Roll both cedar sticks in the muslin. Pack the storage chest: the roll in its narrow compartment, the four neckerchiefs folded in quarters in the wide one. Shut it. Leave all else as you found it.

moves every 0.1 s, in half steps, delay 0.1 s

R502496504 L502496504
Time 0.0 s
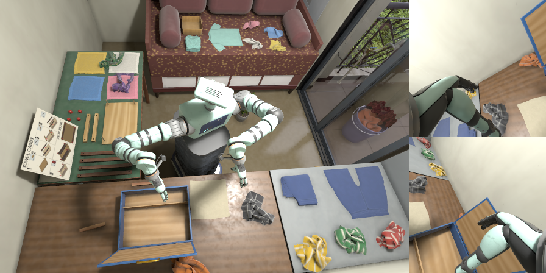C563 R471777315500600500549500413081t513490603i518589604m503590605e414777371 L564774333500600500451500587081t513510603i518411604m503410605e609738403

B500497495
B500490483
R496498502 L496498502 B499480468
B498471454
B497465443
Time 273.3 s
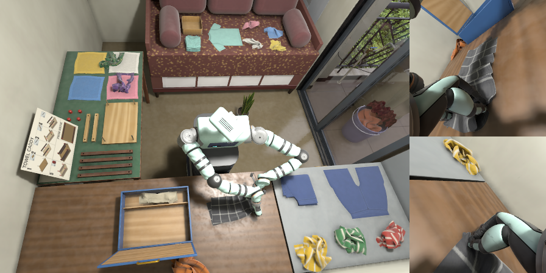C563 R621893308500600500528500404000t514532605i518538604m506539606e542831344 L608893335500600499563501577000t512468605i519458605m503457606e684824386

L498502500
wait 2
R498488502 L498488500
R496474502500502500500 L496474500
R486458497500504500500 L490458497498504500500
R476446495500504500500 L482446497496508500500
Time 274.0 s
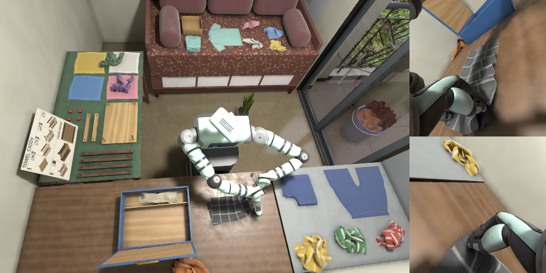C563 R621891308500600500527500404000t514531605i518538604m506539606e542830343 L608891335499600499563501578000t512467605i520458605m504456606e684823386

R470442492500506500500 L476442495496512498500
R469444488500506500500 L474444493496514498500
R467446488500506500500 L474446491496512498500
R467446488500508500500 L474446491496512500500
R467444488500508500500e477464485 L474446493496512500500
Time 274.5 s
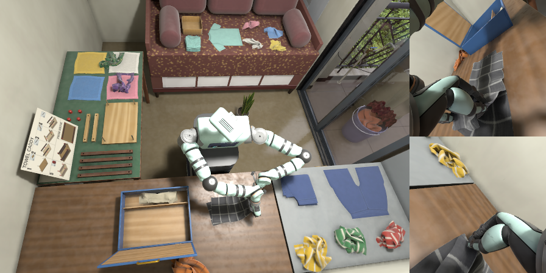C563 R612875304500600500521500402000t514531605i518538604m506539606e532820336 L602875332501600495572503570000t512467605i520458605m504456606e682814382

R467444488500506500500 L474446493494512498500
R467444488500506500500 L472446490494512498500
R467446488502506500500 L472446490496512500500
R466446490500506500500 L470444492498510500500
R466446492 L470446492498508500500
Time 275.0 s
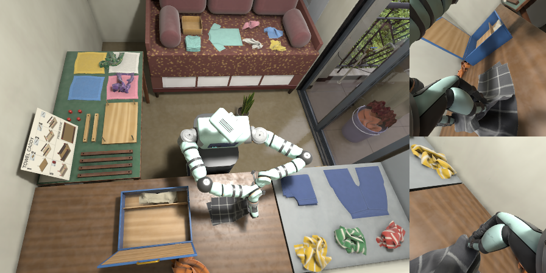C563 R604861301501600500515500401000t514531605i518538604m506539606e524810333 L595860329501600491579505561000t512467605i520458605m504456606e679808377

R464446492498502500500 L470446492498506500500
R464446492498504502500 L468446494498506498500
R464444492 L468446492498506498500
R464446492500502500500 L468446492498506500500
R464446492498504500500 L468446494498506500500
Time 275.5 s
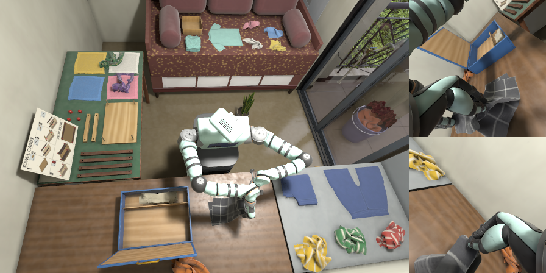C563 R595847298500600498512498401000t514531605i518538604m506539606e517803331 L588847327501599489583505556000t512467605i520458605m504456606e674803371

R464446492 L468446494498506500500
R464446492500502500500 L470446492498504500500
R464444492498504500500 L470446492498504500500e475470483
R464446492 L468446494498506498500e471470480
R464446494498502500500 L468446494498506498500
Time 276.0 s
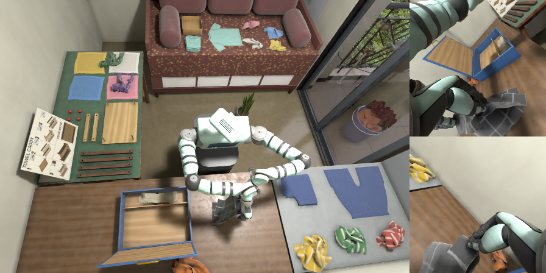C563 R586833295501600497509496401000t514531605i518538604m506539606e509795332 L580833324501599488585505552000t512467605i520458605m504456606e668795366

R464446492498504500500 L468446492498506500500
R464446492 L468446492498506500500
R466446492498502500500 L470446492498506500500
R466446492498502500500 L470446492498506500500
R464444492498504500500 L470446494496506500500
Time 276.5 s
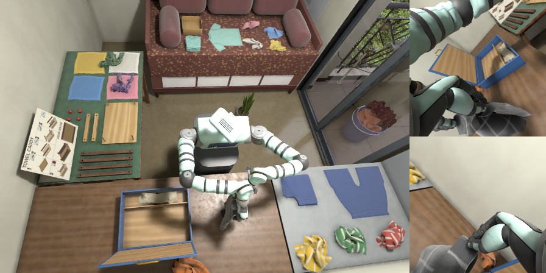C563 R577819292501600495507495400000t514531605i518538604m506539606e502788333 L571818322501599487588505546000t512467605i520458605m504456606e660788361

R464444494 L470446494496506500500
R466446494498502502500 L470446494498506498500
R466446492498504502500 L470446492498506498500
R466446492498504500500 L470446492498504500500
R464446492 L470446494498504500500
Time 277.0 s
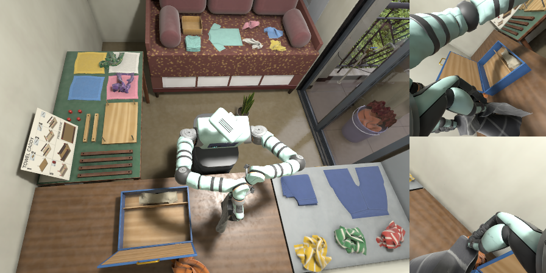C563 R567804290500600493504493400000t514531605i518538604m506539606e496781336 L563804319502599485591505541000t512467605i520458605m504456606e650781358

R466446494498502500500 L468446494496506500500
R466446494498504500500 L470448494496506500500
R472454494498504500500 L476456495498504500500
R478464497 L482464497498504500500
R484474497 L488474499
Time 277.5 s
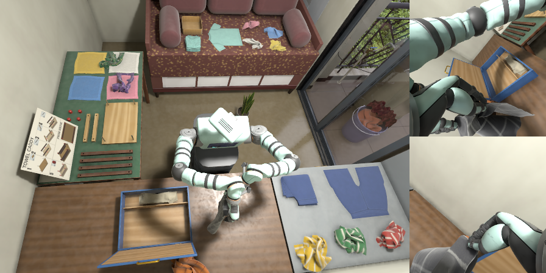C563 R558790287501600492501492400000t514531605i518537604m506539606e492775340 L555790317502599483593505536000t512467605i520458605m504456606e638775356

R490482499 L492482500
R496490502
hold
L500496502
hold
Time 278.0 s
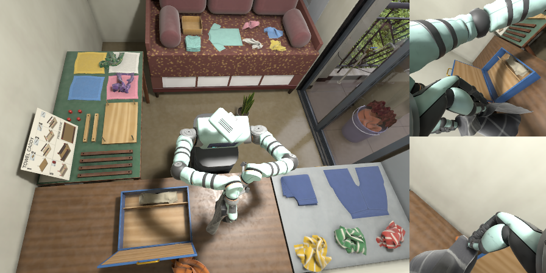C563 R556787286501600492501492400000t514531605i518537604m506539606e492774340 L553787316502598483593505535000t512467605i520458605m504456606e636774356

hold
hold
R502496504 L502498504
hold
R502498504
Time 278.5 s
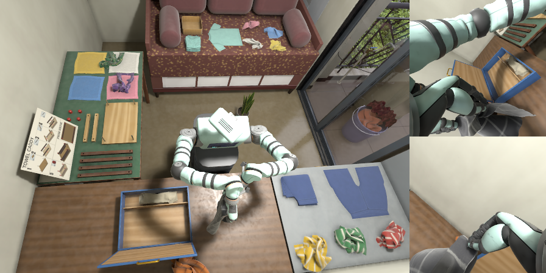C563 R556787286500600492501492400000t514531605i518537604m506539606e492774340 L553787316502598482593505535000t512467605i520458605m504456606e636774356

hold
hold
hold
hold
hold
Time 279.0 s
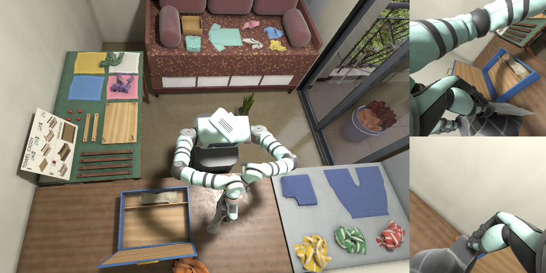C563 R556787286500600492501492400000t514531605i518537604m506539606e492774340 L553787316501598482593505536000t512467605i520458605m504456606e637774356

hold
hold
hold
hold
hold
hold
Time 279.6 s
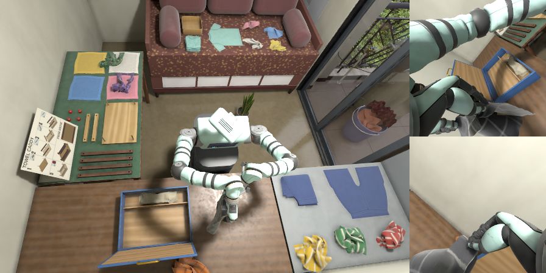C563 R556787286500600492501492400000t514531605i518537604m506539606e492774340 L553787316502598482593505535000t512467605i520458605m504456606e637774356

Rt500517493i498492496m498494496
Rt499504497i500504500m497504499
Rt498485500i501522503m498520501
Rt499477500i502529501m499529500
Rt500477501i500526501m499522500
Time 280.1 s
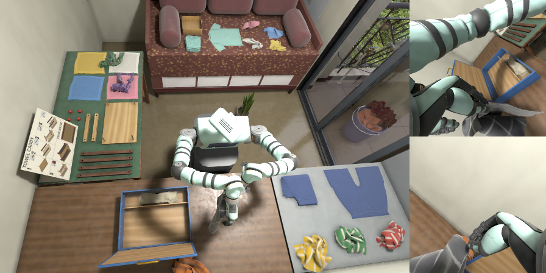C563 R556787286500600492501492400011t513526605i519550606m504550606e492774340 L553787316502598482593505535000t512467605i520458605m504456606e637774356

Ri499515499m499513499
Rt500495499m499507499
hold
hold
hold
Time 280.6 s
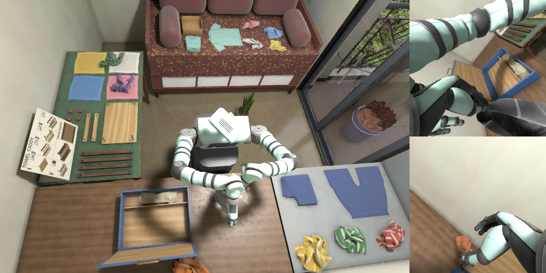C563 R556787286500600492501492400049t513509604i518570605m503571605e492774340 L553787316501598482593505535000t512467605i520458605m504456606e637774356

hold
hold
R492496502 L502496504
R476492497498496500500
R456490492500492500500 L504496506
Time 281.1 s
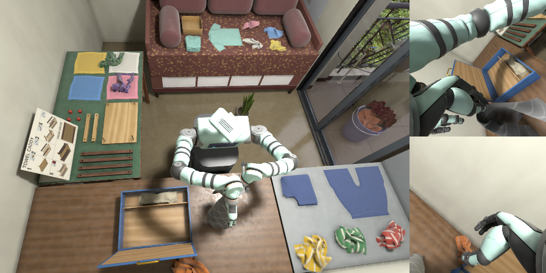C563 R555787286500600491502491400050t513509604i518570605m503571605e491774340 L554787316501598482593505535000t512467605i520458605m504456606e637774356

R434492490500488500500 L506494508
R426498492500488494500 L505492510
R434506498501494482500 L505490510
R444516507501502474500 L506488508
R449522513504504470500 L508486506
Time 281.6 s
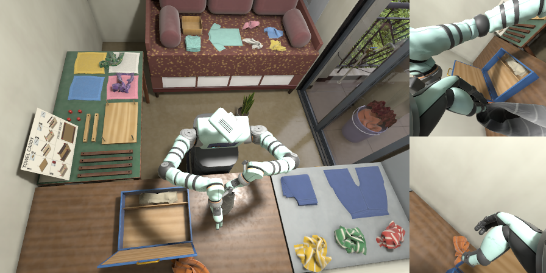C563 R538787284510599492508491401050t513509604i518570605m503571605e475780341 L555785318502598482593505536000t512467605i520458605m504456606e638773357

R453524515504502470500 L510486507
R455526516504502470500 L510488507
R455526516504504470500 L508488506
R457526516504504468500 L508486506
R459528518504502468500 L508486508
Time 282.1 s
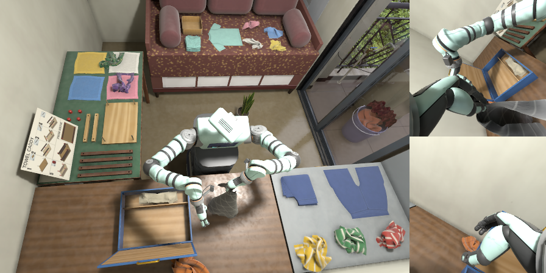C563 R525796288541591493502492400050t513509604i518570605m503571605e451792350 L557782319501598482593505535000t512467605i520458605m504456606e640772359

R465528518504502470500 L508488508
R473530519504504470500 L508488506
R481534521504504470500 L508488504
R485534521504502470500 L508490506
R487534521504502468500 L508490506
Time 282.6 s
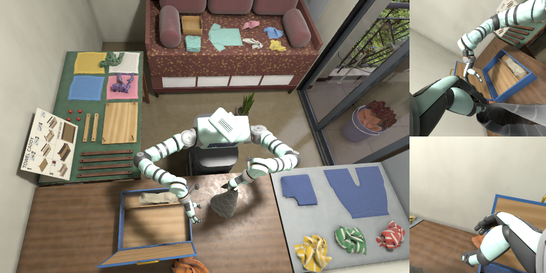C563 R519804292563577494497494400050t513509604i518570605m503571605e439799361 L559780320502598482593505535000t512467605i520458605m504456606e640771359

R487536521504502468500 L508490506
R487536521504502470500 L508490506
R489532521504504472500 L506490506
R491524518503504476500 L506492504
R493518514501502482500 L506494504
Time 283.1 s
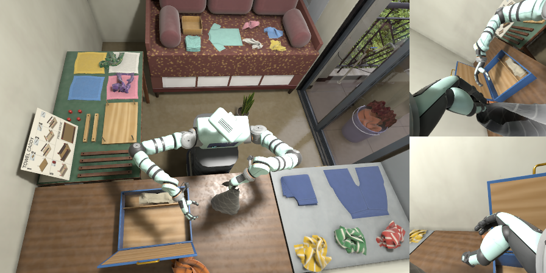C563 R515814298582557493493499400050t513509604i518570605m503571605e430800376 L560778321501598482593505535000t512467605i520458605m504456606e641770360

R497514510501500488500 L506494502
R500508506500500492500
hold
hold
R502496504
